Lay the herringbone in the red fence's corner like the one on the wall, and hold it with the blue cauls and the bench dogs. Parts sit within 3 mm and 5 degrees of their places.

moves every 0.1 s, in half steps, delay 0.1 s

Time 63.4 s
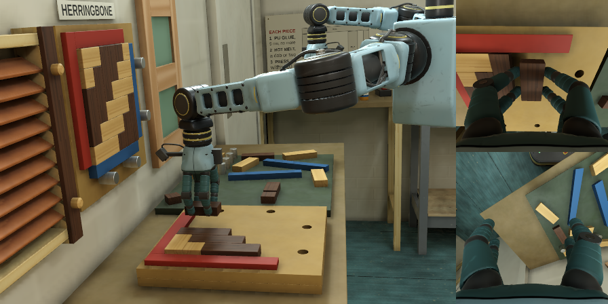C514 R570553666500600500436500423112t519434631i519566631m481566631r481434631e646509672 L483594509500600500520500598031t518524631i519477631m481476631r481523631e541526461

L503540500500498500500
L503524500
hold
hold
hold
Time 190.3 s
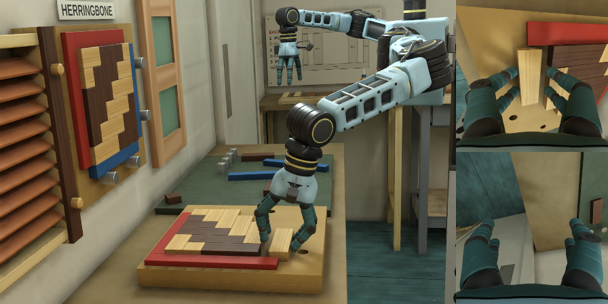C514 R554553722500600500460500408112t519434631i519566631m481566631r481434631e624510749 L520599477472596506406471520041t518529631i519471631m481471631r481529631e599528512

L474498503
hold
hold
L501498502
hold
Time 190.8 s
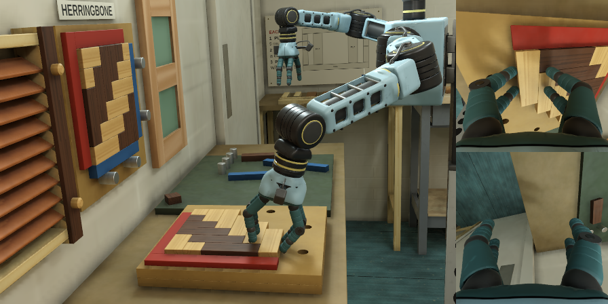C514 R554553722500600500460500408112t519434631i519566631m481566631r481434631e624510749 L516599477471596506406471520043t518529631i519470631m481470631r481529631e595528513

Lm500502500
L503498500t500507500i500495500m500495500r500506500
L507496499t500518500i500481499m500481499r500518500
L510492500t500529500i500466498m500465498r500529500
L496472508t500529500i500468499m500468499r500531500
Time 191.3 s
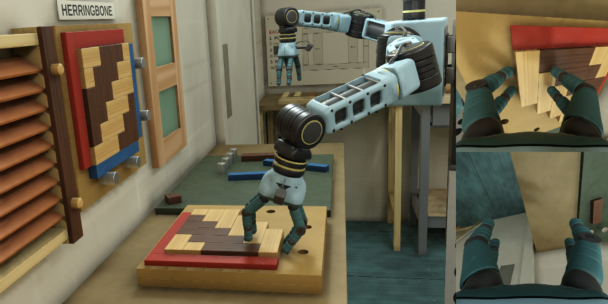C514 R553553722500600500460500408112t519434631i519566631m481566631r481434631e624510749 L516599477471596506407471520066t518541631i519459631m481459631r481539632e595528513

L472452523499500498500i500480499m500480499
L435454544498502494500t500509499i500492500
L407472560498504491500m500499500
L387492570497506490500
L382500574497506490500
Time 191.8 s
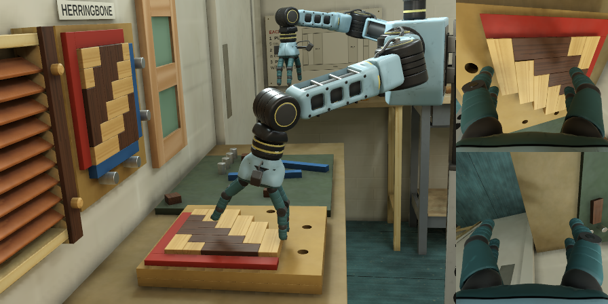C514 R554553722500600500460500408112t519434631i519566631m481566631r481434631e624510749 L505592484475597506406474522112t518566631i519433631m481434631r481566631e588526514

L386502581495506491500
L394502588495506491500
L406500601495506491500
L420500611495506491500
L434502622495506491500
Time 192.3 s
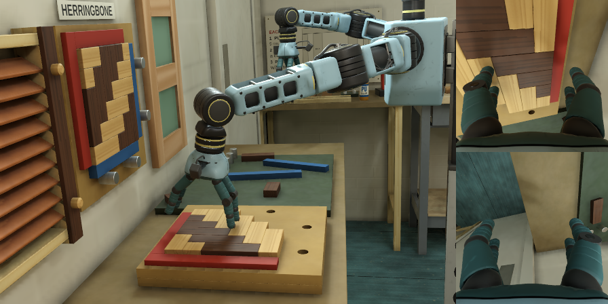C514 R553553722500600500460500408112t519434631i519566631m481566631r481434631e624510749 L481593502483598504405483527112t518566631i519433631m481434631r481566631e563527528

L446502628495506491500
L461502634497506490500e458492549
L477502637497506490500
L489500640497506490500
L500500641497506490500
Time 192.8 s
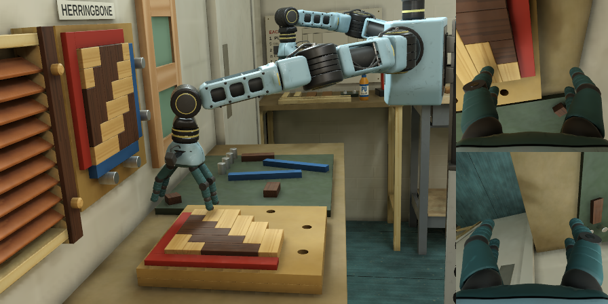C514 R553553722500600500460500408112t519434631i519566631m481566631r481434631e624510749 L471594530491600502405491531112t518566631i519433631m481434631r481566631e552527539

L506500639498506488500
L509500636500506490500
L504502623500504490500
L499500604499504493500
L497500567
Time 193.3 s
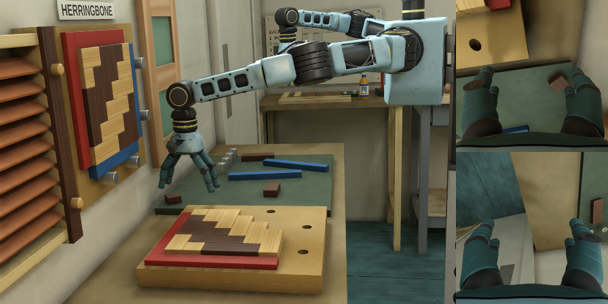C514 R553553722500600500460500408112t519434631i519566631m481566631r481434631e624510749 L471595558498600500406499535112t518566631i519433631m481434631r481566631e548525545

hold
L502498509
hold
hold
hold
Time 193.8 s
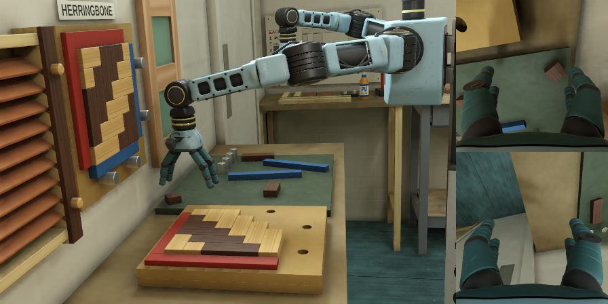C514 R553553722500600500460500408112t519434631i519566631m481566631r481434631e624510749 L471595564500600500407500536112t518566631i519433631m481434631r481566631e545526550

L496524508
L490548513500502500500
L492564512
L495560507
L501540502500500500500
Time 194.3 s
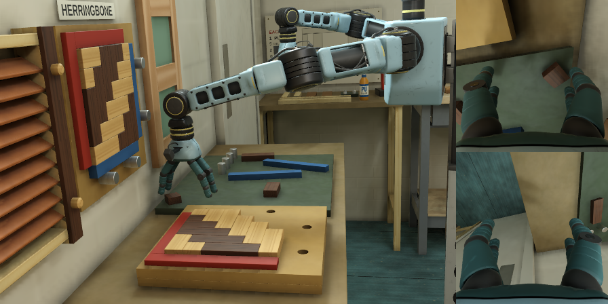C514 R553553722500600500460500408112t519434631i519566631m481566631r481434631e624510749 L469603566500600500407500537112t518566631i519433631m481434631r481566631e543529555

hold
L506504501
hold
hold
L503498500
hold
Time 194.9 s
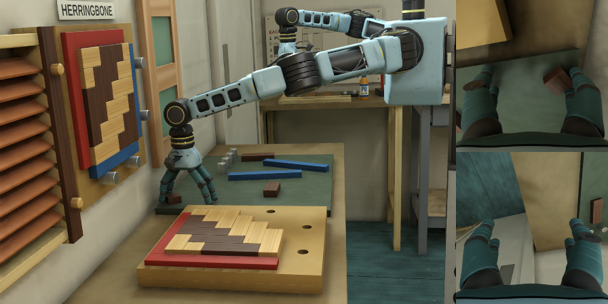C514 R553553722500600500460500408112t519434631i519566631m481566631r481434631e624510749 L469607566500600500407500536112t518566631i519433631m481434631r481566631e543532557

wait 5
L504496499
hold
hold
hold
L504498502t500494500i500507500m500507500r500494500
Lt500487500i500513500m500513500r500488500
Lt500488500m500513500
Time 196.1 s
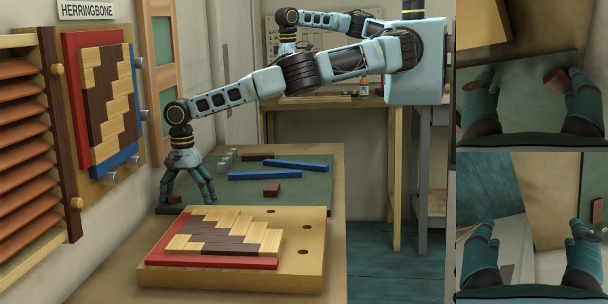C514 R553553722500600500460500408112t519434631i519566631m481566631r481434631e624510749 L469606565500600500407500536109t518562631i519437632m481438631r481563632e543532557

Lt500488500i500511499m500512500r500490499
Lt500488500i500511499m500512500r500490499
Lt500488500i500511500m500512500r500489500
Lt500488500i500512500m500512500r500488500
Lt500488500i500513500m500512500r500488500
